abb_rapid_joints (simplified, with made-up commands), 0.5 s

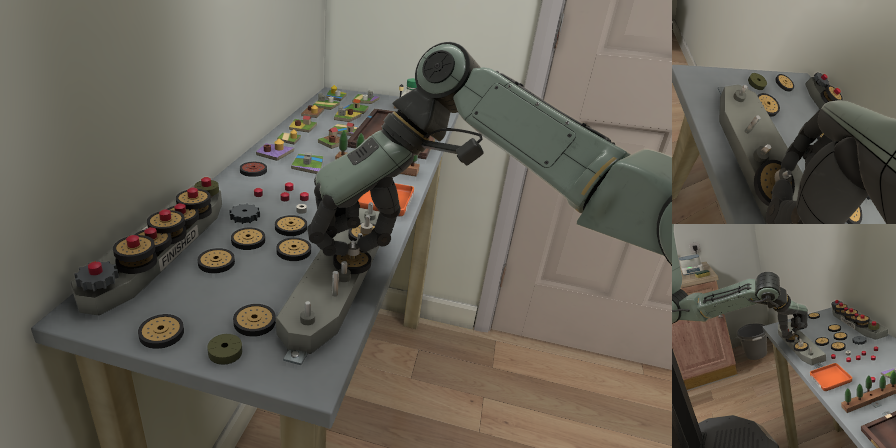R joints 15 -14 118 33 -88 -63, 414 35 783, 0 0 -100, 63 78 0, 4, tips 22 39 129, 24 70 130, 8 54 76, -14 52 67. Torso joints 654. Base. Camera 66 562 1198, 50 -70 -51, -80 -59 3
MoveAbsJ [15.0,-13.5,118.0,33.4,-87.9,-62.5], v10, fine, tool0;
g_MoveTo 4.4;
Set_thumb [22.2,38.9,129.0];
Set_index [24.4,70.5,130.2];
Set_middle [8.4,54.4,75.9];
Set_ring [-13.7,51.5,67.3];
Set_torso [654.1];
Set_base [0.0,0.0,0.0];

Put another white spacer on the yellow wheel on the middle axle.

MoveAbsJ [15.0,-13.7,116.7,33.4,-86.5,-63.4], v20, fine, tool0;
g_MoveTo 6.0;
Set_thumb [22.2,37.9,129.1];
Set_index [24.3,71.5,130.3];
Set_middle [8.4,54.5,75.9];
Set_ring [-13.6,50.7,67.7];
